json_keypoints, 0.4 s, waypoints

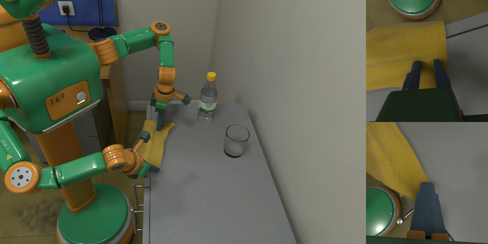R 374 99 17, -1 59 -80, 100 2 1, 0. L 242 256 15, -9 -7 -99, -54 84 -1, 20. Camera 761 -264 738, -45 57 -69, 76 65 5
{"right": {"points": [375.0, 27.6, 113.3, 364.2, 98.8, 16.7, 384.2, 99.2, 16.9]}, "left": {"points": [252.3, 264.4, 133.9, 231.0, 272.7, 14.4, 252.9, 239.0, 14.9]}}

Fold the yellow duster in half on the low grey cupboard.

{"right": {"points": [367.4, 28.3, 111.5, 355.7, 98.9, 14.6, 375.7, 99.4, 14.6]}, "left": {"points": [247.5, 268.5, 131.6, 224.3, 277.3, 12.4, 245.8, 243.4, 12.5]}}
